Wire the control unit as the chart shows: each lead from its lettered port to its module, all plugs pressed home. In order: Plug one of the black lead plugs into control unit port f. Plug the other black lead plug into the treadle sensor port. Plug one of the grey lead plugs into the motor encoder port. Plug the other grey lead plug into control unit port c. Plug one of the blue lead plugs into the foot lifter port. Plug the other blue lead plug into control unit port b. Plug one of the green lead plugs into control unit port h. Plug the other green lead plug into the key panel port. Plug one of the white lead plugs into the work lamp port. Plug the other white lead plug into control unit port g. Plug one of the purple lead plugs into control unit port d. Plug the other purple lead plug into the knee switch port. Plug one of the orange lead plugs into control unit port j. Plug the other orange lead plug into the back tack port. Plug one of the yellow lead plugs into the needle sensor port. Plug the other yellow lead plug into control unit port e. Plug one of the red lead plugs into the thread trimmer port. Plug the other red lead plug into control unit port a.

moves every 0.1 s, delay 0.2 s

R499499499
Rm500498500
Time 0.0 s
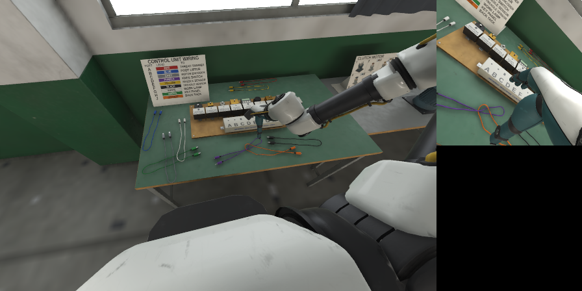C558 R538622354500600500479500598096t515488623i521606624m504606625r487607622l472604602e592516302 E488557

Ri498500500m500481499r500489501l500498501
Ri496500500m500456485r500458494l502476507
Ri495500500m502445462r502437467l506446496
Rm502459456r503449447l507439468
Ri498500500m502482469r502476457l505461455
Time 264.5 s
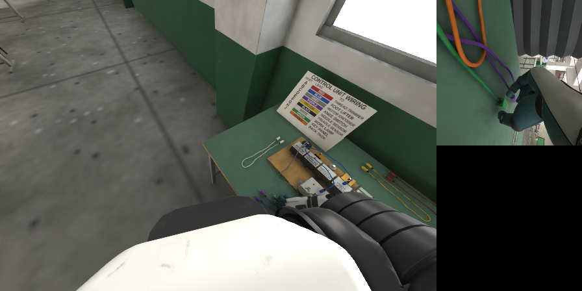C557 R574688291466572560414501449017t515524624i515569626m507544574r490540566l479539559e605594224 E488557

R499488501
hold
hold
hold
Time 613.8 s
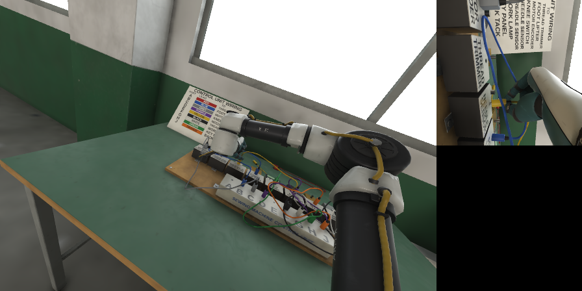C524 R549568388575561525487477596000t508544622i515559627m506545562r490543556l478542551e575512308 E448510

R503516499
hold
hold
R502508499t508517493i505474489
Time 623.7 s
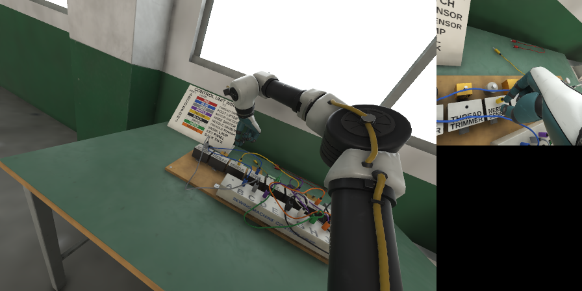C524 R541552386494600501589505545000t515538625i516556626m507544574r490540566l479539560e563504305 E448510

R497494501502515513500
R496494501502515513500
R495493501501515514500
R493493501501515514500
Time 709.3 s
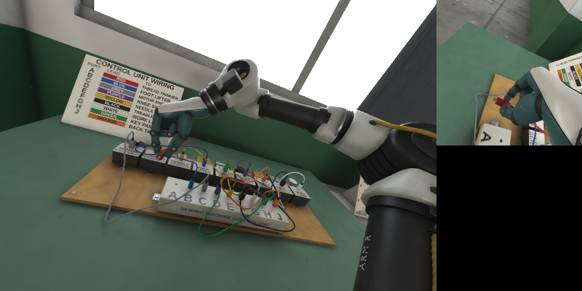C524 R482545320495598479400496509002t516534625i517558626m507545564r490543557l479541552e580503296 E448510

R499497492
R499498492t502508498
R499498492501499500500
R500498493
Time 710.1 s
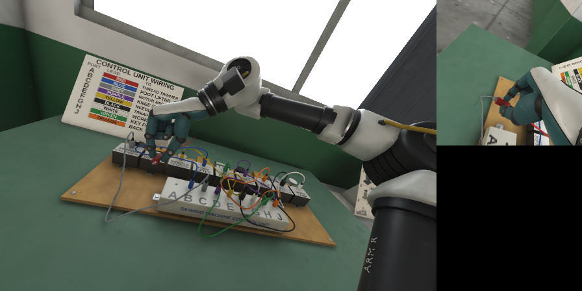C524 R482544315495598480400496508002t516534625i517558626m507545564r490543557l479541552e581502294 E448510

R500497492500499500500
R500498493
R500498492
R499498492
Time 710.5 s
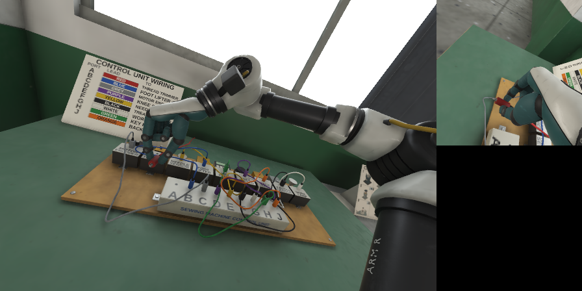C524 R481544313495598480400496507002t516534625i517558626m507545564r490543557l479541552e581501293 E448510

R499498492
R499498493
R500498493500499500500
R500498492
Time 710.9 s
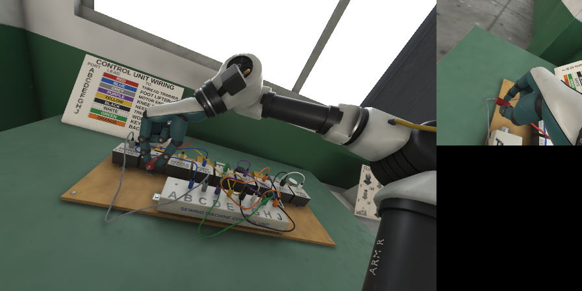C524 R481544310495598480400496507002t516534625i517558626m507545564r490543557l479541552e581500292 E448510

R499498492
R499497493
R499497494
R500498495
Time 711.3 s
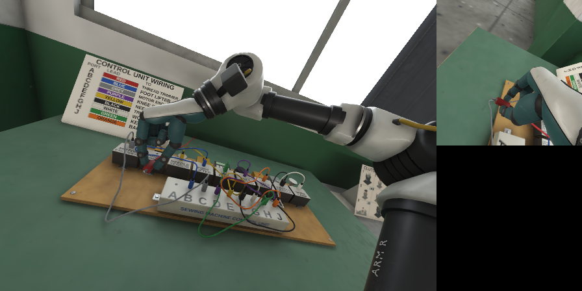C524 R481544308495598480400496506002t516534625i517558626m507545564r490543557l479541552e581499291 E448510

hold
hold
hold
hold
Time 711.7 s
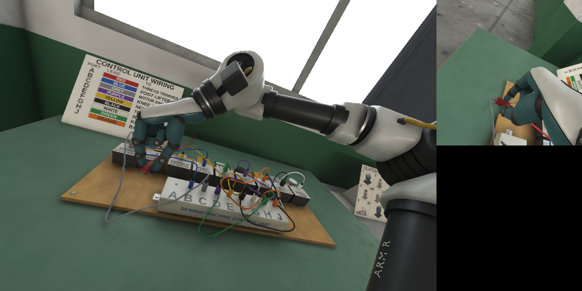C524 R481544307495598480400496506002t516534625i517557626m507545564r490543557l479541552e581499290 E448510

hold
hold
hold
hold
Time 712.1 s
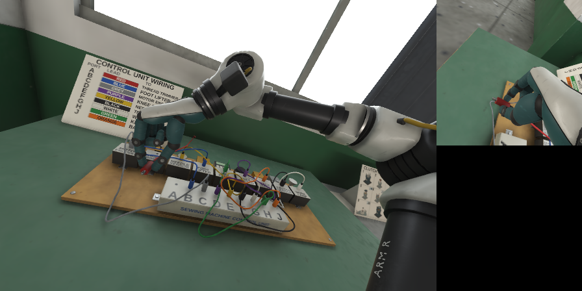C524 R481544307495598480400496506002t516534625i517557626m507545564r490543557l479541552e581499290 E448510

hold
R500498498
R500496497
R500494496500499500500
R499493495
R499494495
R499494495
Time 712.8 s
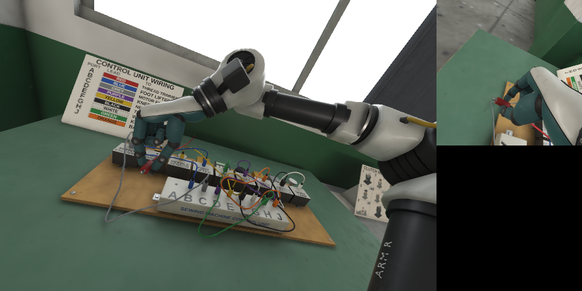C524 R480542306495598479400496505002t516534625i517557626m507545564r490543557l479541552e581498289 E448510

R500493495
R500493494500499500500
R499493494
R499495494
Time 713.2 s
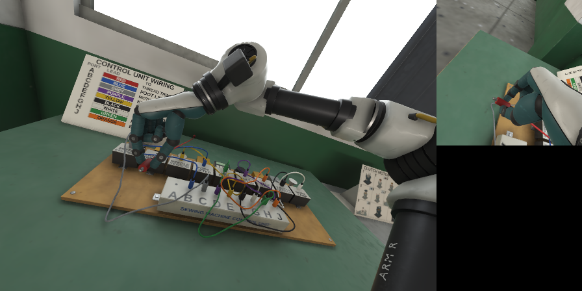C524 R480541305496598479400496505002t516534625i517557626m507545564r490543557l479541552e581497288 E448510

R499495494
R499496493500499500500
R499496493
R499497493
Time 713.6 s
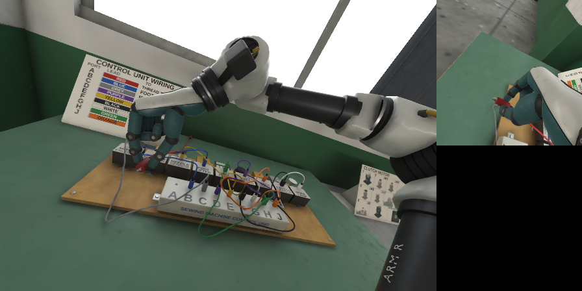C524 R480539302496598479400497504002t517534625i517557626m507545564r490543557l479541552e580495286 E448510

R499497493
R499497492
R499497492500499500500
R500497493
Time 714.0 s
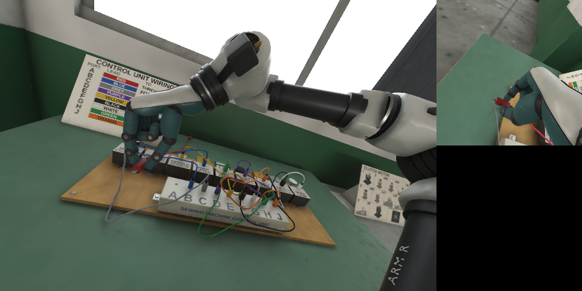C524 R479539300496598479400497504002t517534625i517557626m507545564r490543557l479541552e580494285 E448510

R500498494
R500498495
hold
hold
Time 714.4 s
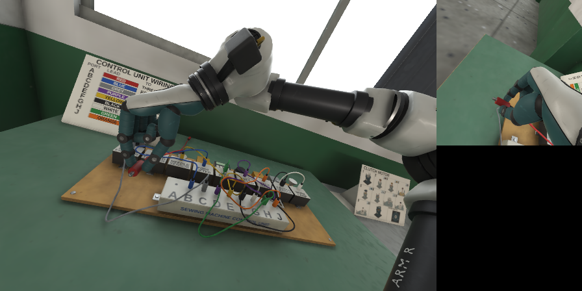C524 R479538298496598479400497503002t517534625i517557626m507545564r490543557l479541552e580493284 E448510

hold
R499503498501500500500
R499509497
R498516495502501500500
R498519495502502499500
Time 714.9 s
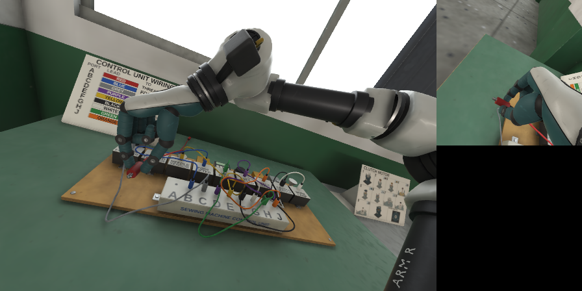C524 R479540298496598480400497503002t517534625i517557626m507545564r490543557l479541552e580494284 E448510

R497522495503502499500
R497523495503502499500
R497525494503501499500
R497525495503501499500
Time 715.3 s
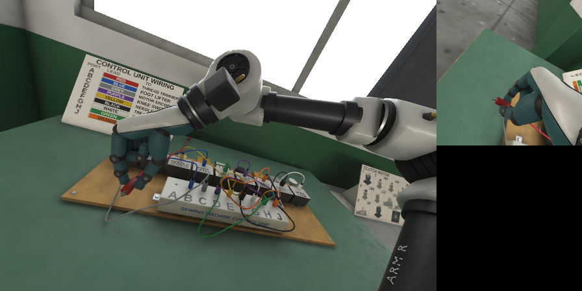C524 R478549297497599483400498505002t517534625i517557626m507545564r490543557l479541552e580495286 E448510

R497525495503502500500
R497524495503502500500
R498524495503502500500
R497524496503501499500
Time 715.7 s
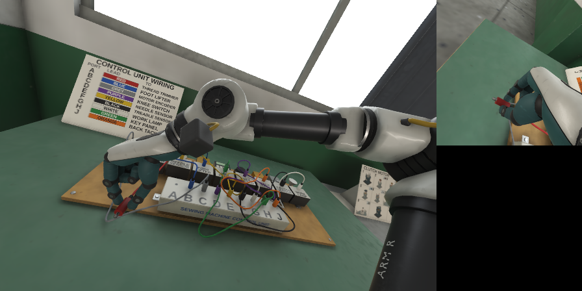C524 R477560295498599487400498507002t517534625i517557626m507545564r490543557l479541552e579496289 E448510

R497525496502501499500
R497525496502501499500
R498525496502501500500
R498524496502501500500
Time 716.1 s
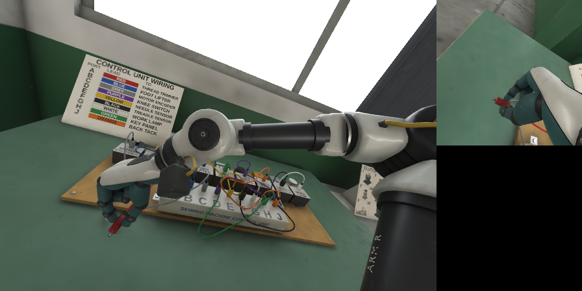C524 R476571294499599490400500509002t517534625i517557626m507545564r490543557l479541552e575497293 E448510

R498524496502501499500
R498523496502501499500
R499521497502501500500
R499517498
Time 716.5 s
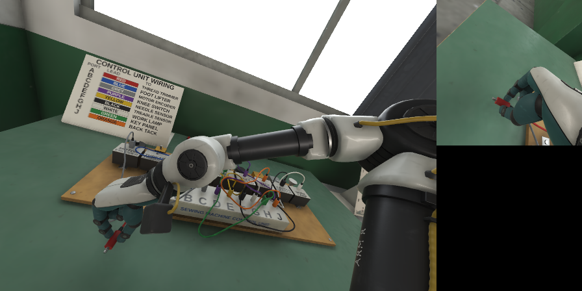C524 R475581293500600492400500510002t517534625i517557626m507545564r490543557l479541552e569497296 E448510

R500513499
R500509499
hold
R500500498
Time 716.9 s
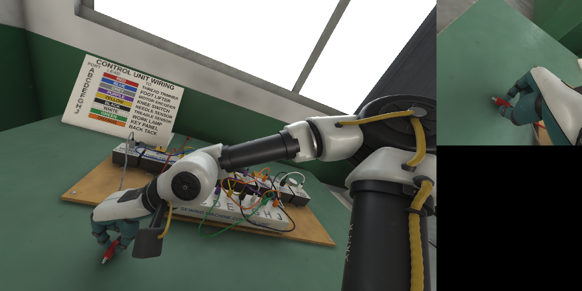C524 R475588293499600493401500511002t517534625i517557626m507545564r490543557l479541552e566498298 E448510

hold
hold
hold
hold
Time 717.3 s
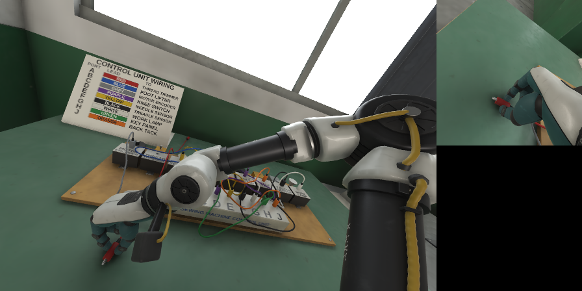C524 R475588293499600493401500511002t517534625i517557626m507545564r490543557l479541552e566498298 E448510

hold
R500498496500498500500
R501497492500496500500
R501497488500494500500
R501496485500493500500
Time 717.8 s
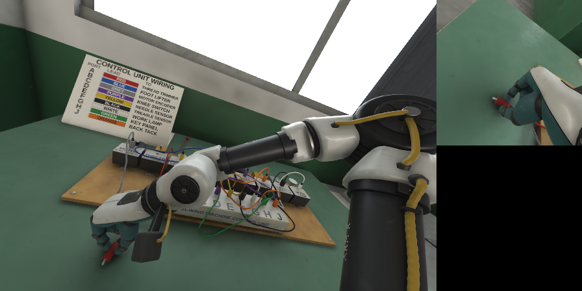C524 R475588292499600493400500509002t517534625i517557626m507545564r490543557l479541552e566498298 E448510

R501498483500493500500
R501499483500493500500
R501500484500495500500
R501500486500496500500
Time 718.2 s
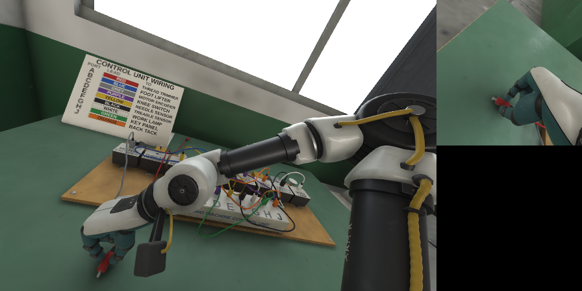C524 R475588287500600493400500500002t517534625i517557626m507545564r490543557l479541552e565497297 E448510

R501500489500497500500
R501500492500497500500
R500499495
hold
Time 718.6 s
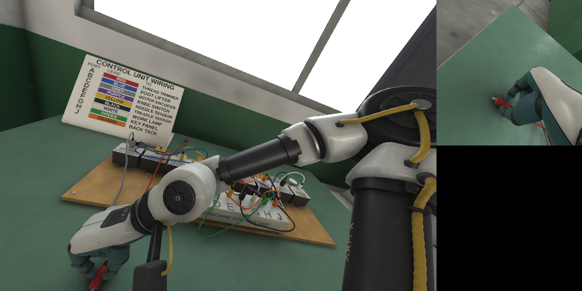C524 R475588282501600493400500494002t517534625i517557626m507545564r490543557l479541552e564495297 E448510

hold
hold
R500499499t500504499i500496499
Rt499500500i500499500
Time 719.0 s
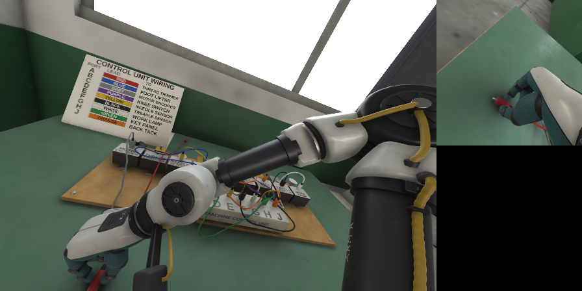C524 R475588281501600493400500493002t517534625i517557626m507545564r490543557l479541552e563495296 E448510

Rt500498500i500502500
Rt500496500i500504500
R500496499t500490499i499511499m500500502r500499502l500499502
R500493499m500498504r500498504l500499503
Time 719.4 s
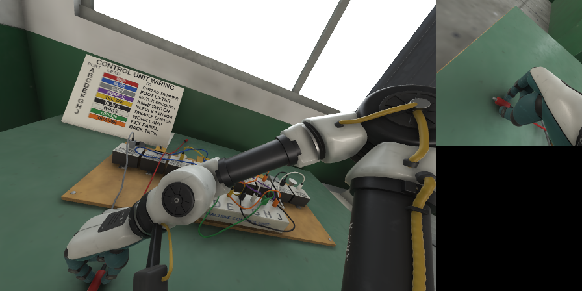C524 R475588282501600493400500493006t516532625i516560626m507545564r490543557l479541552e564495297 E448510

R500486499t499495500m500499503r500500504
R500481498t499499500i499502500m500499507r500499505l501498503
R500475498r500499505l501498503
R500474499m500500502
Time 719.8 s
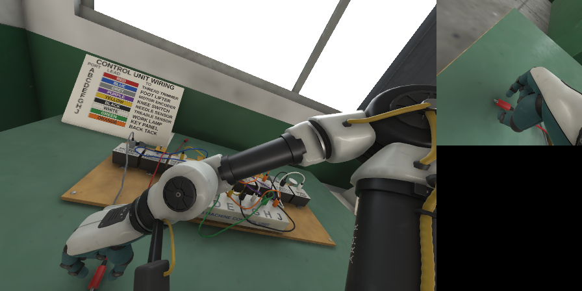C524 R475584281501600493400500493017t516524625i515569625m507543568r490542562l479540555e566494294 E448510

R500481499m500500502l500500502
Rm500500502
hold
Rl500501501
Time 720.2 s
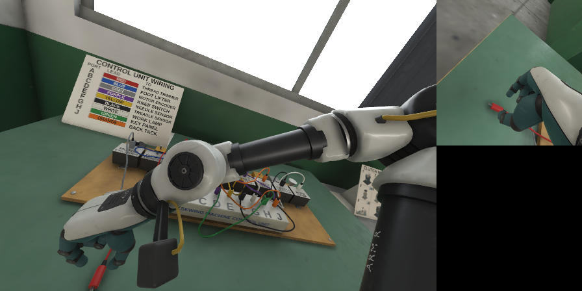C524 R475577282501600493400500493017t515524624i515569625m507543573r490541566l479538558e569492290 E448510

hold
hold
R498493508t500505500i500496500l500500501
R496488519501501500500
R495481530t500505500i500495500
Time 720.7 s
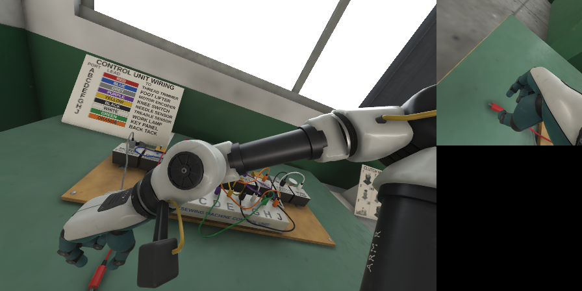C524 R475577282501600493400500493017t515524624i515569625m507543574r490541566l479539559e569492290 E448510

R496476535501501500500t499504500i500495500
R497467538502501500500t499504500i500495500
R500461537503503500500t500504500i501495500
R503455533506505501500t500504500i500495500
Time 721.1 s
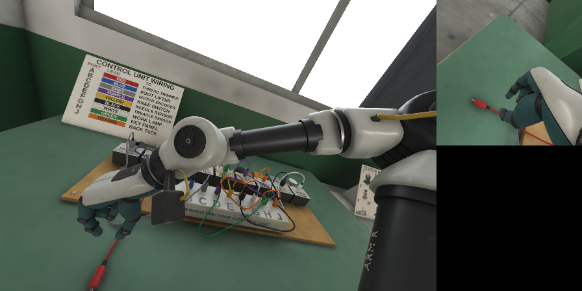C524 R474568296500600494400500495007t515531624i515563625m507543574r490541566l479539560e572494291 E448510

R504454530507507502500t500504500i500495500
R503459533509507502500i500498500
R501468541509507501500t501505499i501495499l500500499
R499478548507506500500t500502500i500499500l501500500
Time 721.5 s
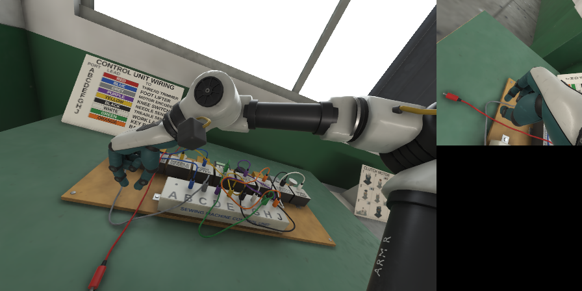C524 R475551310498600503400498503000t515536624i516557626m507543574r490541566l479539560e575493287 E448510

R499485551506504500500t501504499i501495499l500500499
R499489553505503500500t500499500i500501500l500500501
R500492554505503500500t500499500
R501496553505503500500
